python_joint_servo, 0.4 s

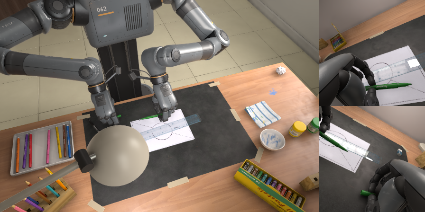R joints 51 83 -63 140 -136 68 -86, 404 -143 0, -2 17 -99, 98 -19 -5, 0, tips 17 33 108, 24 52 109, 6 44 67, -13 41 60. L joints 40 38 -41 120 -152 98 -104, 478 17 30, -1 -15 -99, -97 -22 4, 0, tips 18 -34 108, 24 -53 109, 6 -44 67, -13 -41 60. Torso joints 502. Camera 950 -175 741, -57 23 -79, 38 92 -1
right.servo_j([0.884, 1.442, -1.103, 2.436, -2.374, 1.191, -1.509])
right.gripper.move(0.000)
right.move_thumb(0.017, 0.033, 0.108)
right.move_index(0.024, 0.052, 0.109)
right.move_middle(0.006, 0.044, 0.067)
right.move_ring(-0.013, 0.041, 0.060)
left.servo_j([0.700, 0.655, -0.711, 2.094, -2.660, 1.713, -1.821])
left.gripper.move(0.000)
left.move_thumb(0.018, -0.034, 0.108)
left.move_index(0.024, -0.053, 0.109)
left.move_middle(0.006, -0.044, 0.067)
left.move_ring(-0.013, -0.041, 0.060)
torso.move(0.502)

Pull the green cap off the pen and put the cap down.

right.servo_j([0.560, 1.366, -0.776, 2.434, -2.409, 1.269, -1.641])
right.move_thumb(0.018, 0.036, 0.107)
right.move_index(0.024, 0.048, 0.107)
left.move_thumb(0.018, -0.037, 0.107)
left.move_index(0.024, -0.049, 0.107)
left.move_ring(-0.013, -0.042, 0.060)
